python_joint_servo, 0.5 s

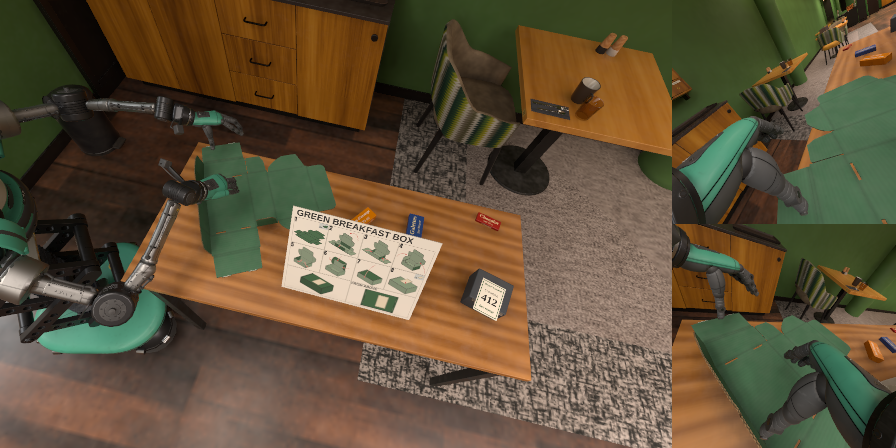R joints 59 38 -32 99 56 -77 29, 613 -145 110, -4 30 -95, 98 20 2, 96, tips 15 -12 123, 21 104 125, 4 106 125, -12 106 122, -28 104 102. L joints 78 27 -61 78 35 -53 49, 733 59 101, 28 -22 -93, -95 7 -30, 96, tips 15 12 123, 21 -106 124, 4 -106 125, -13 -107 122, -28 -104 102. Torso joints 168. Base. Camera 566 -849 1065, 31 38 -87, 86 -51 9
right.servo_j([1.030, 0.661, -0.553, 1.726, 0.973, -1.337, 0.509])
right.gripper.move(0.096)
right.move_thumb(0.015, -0.012, 0.123)
right.move_index(0.021, 0.104, 0.125)
right.move_middle(0.004, 0.106, 0.125)
right.move_ring(-0.012, 0.106, 0.122)
right.move_little(-0.028, 0.104, 0.102)
left.servo_j([1.367, 0.463, -1.067, 1.365, 0.617, -0.920, 0.850])
left.gripper.move(0.096)
left.move_thumb(0.015, 0.012, 0.123)
left.move_index(0.021, -0.106, 0.124)
left.move_middle(0.004, -0.106, 0.125)
left.move_ring(-0.013, -0.107, 0.122)
left.move_little(-0.028, -0.104, 0.102)
torso.move(0.168)
base.move(0.000, 0.000, 0.000)

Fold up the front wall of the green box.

right.servo_j([1.148, 0.467, -0.618, 1.234, 0.933, -1.130, 0.257])
right.move_thumb(0.016, -0.012, 0.123)
right.move_index(0.021, 0.106, 0.124)
right.move_little(-0.028, 0.104, 0.103)
left.servo_j([1.384, 0.350, -1.109, 1.024, 0.652, -0.683, 0.727])
left.move_thumb(0.015, 0.012, 0.124)
left.move_little(-0.029, -0.104, 0.102)
